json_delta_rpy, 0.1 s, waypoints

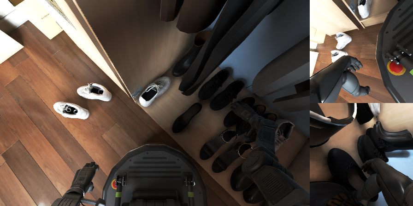R 456 -533 33, 27 -44 -86, 70 70 -14, 72, tips 15 4 124, 21 90 125, 4 90 125, -13 91 122, -27 92 108. L 113 287 170, -33 12 -94, -94 1 33, 63, tips 15 -8 124, 21 -86 125, 4 -86 125, -13 -86 122, -27 -88 110. Base. Head 0 46. Camera 313 -1 868, 23 0 -97, 0 -100 0

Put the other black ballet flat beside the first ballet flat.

{"right": {"position": {"x": 1.1, "y": -1.1, "z": -6.3}, "rotation": {"roll": 0.3, "pitch": 0.4, "yaw": -0.2}, "thumb": {"thumb_x": 0.2, "thumb_y": -0.3, "thumb_z": 0.0}, "index": {"index_x": 0.0, "index_y": 0.2, "index_z": 0.0}, "middle": {"middle_x": 0.0, "middle_y": 0.2, "middle_z": 0.0}, "ring": {"ring_x": 0.1, "ring_y": -0.5, "ring_z": -0.1}, "little": {"little_x": -0.1, "little_y": 1.1, "little_z": -0.5}}, "left": {"position": {"x": -0.5, "y": -0.6, "z": 0.8}, "rotation": {"roll": 0.0, "pitch": -0.1, "yaw": 0.0}, "thumb": {"thumb_x": 0.1, "thumb_y": 0.2, "thumb_z": 0.0}, "index": {"index_x": 0.0, "index_y": -0.1, "index_z": 0.0}, "middle": {"middle_x": 0.0, "middle_y": 0.6, "middle_z": 0.0}, "little": {"little_x": -0.7, "little_y": -1.5, "little_z": -0.3}}, "base": {"forward": 0.2, "left": 0.3, "turn_left": 0.0}, "head": {"pan": 0.0, "tilt": -0.6}}
